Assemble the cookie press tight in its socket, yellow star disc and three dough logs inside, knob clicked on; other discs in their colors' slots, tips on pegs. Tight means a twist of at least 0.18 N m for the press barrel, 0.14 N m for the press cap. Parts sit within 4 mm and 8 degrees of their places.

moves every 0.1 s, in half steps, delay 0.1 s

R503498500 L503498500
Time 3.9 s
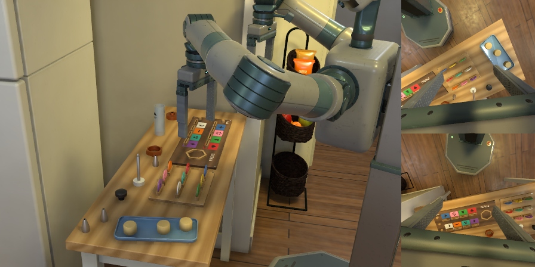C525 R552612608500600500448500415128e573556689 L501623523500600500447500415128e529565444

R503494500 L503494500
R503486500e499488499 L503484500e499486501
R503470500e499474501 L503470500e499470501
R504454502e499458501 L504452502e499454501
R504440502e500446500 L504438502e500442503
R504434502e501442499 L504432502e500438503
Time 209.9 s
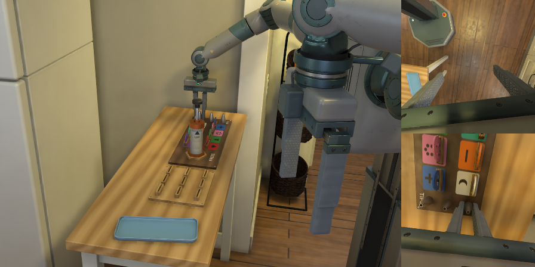C525 R503683679500600500402500518021e571568662 L539586381500600500512500401128e611527336

hold
R501498499500500500513
hold
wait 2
R503492500
R503470500
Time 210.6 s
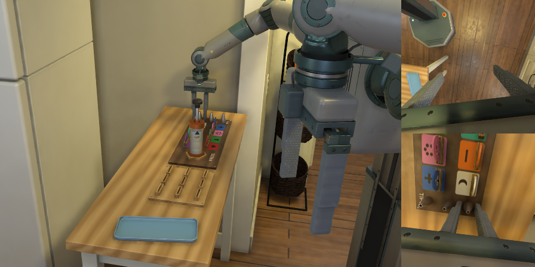C525 R503683679501600500402501518034e571568662 L539586381500600500512500401128e611527336

R503440497
R509402486
R519374470
R532356452
R540352440500500500540e593490502
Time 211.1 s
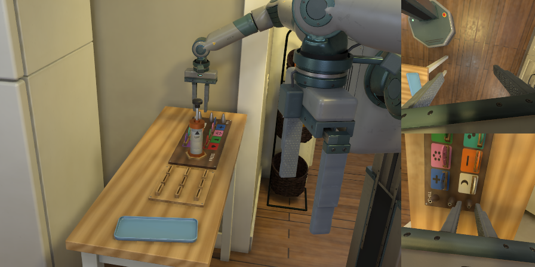C525 R505668676500600500402500518034e583565663 L539586381501600500512500401128e611527336

R540378440500500500540e579496501
R535414450500500500538e558502499
R523452466
hold
R506492492
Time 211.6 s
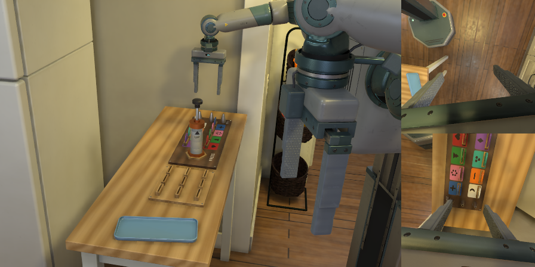C525 R511649667499600501402499518080e594564663 L539586380500600500512500401128e611527336

R504496496
hold
hold
hold
hold
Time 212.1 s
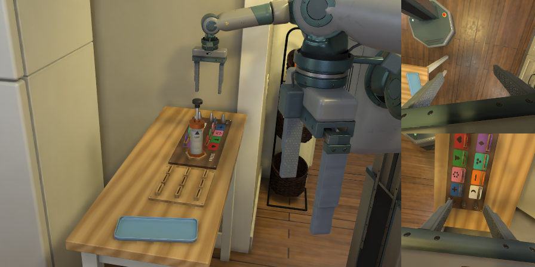C525 R511648666500600500402500518080e595564663 L539586381500600500512500401128e611527336

hold
hold
hold
hold
hold
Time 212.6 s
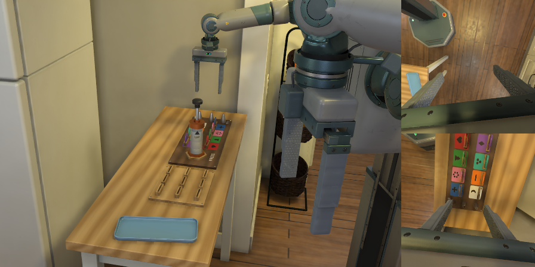C525 R511648666500600500402500518080e595564663 L539586381500600500512500401128e611527336

hold
hold
hold
hold
hold
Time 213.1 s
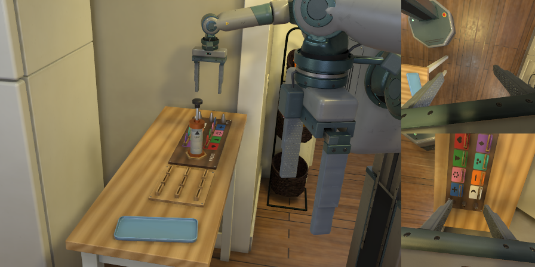C525 R511648666500600500402500518080e595564663 L539586381500600500512500401128e611527336

done
